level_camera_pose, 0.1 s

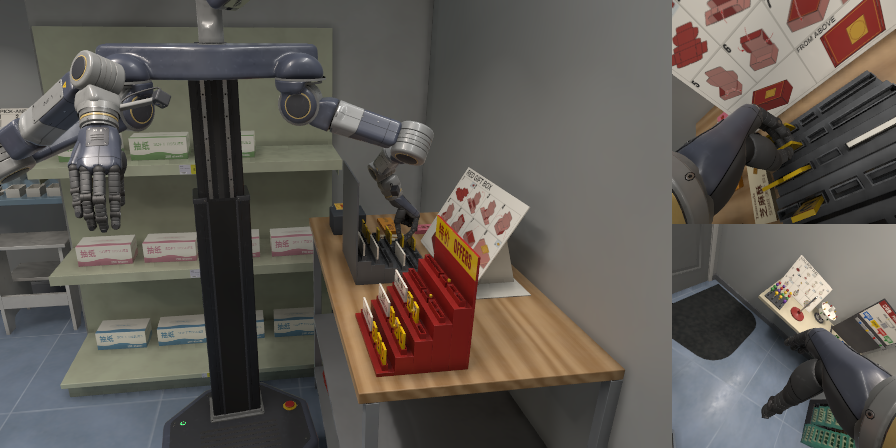R -363 285 818, 0 100 0, 25 0 -97, 96, tips 15 -12 123, 21 106 124, 4 106 125, -13 107 122, -28 104 102. L 220 630 1571, -18 98 -3, -97 -18 -14, 1, tips 15 -39 124, 24 -55 125, 6 -55 125, -10 -41 62, -21 -40 56. Base. Camera 700, 0 35 94, 100 -1 0
R409571454500600500525500403096t500500500i500500500m500500500r500500500l500500500 L555658643482598497403482486001t500500500i500500500m500500500r500500500l500500500 B500500500

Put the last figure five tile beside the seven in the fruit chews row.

R409571455500600500525500403096 L555655642483598498402483488000t501490497i499506498m499505498r500500497l500500499
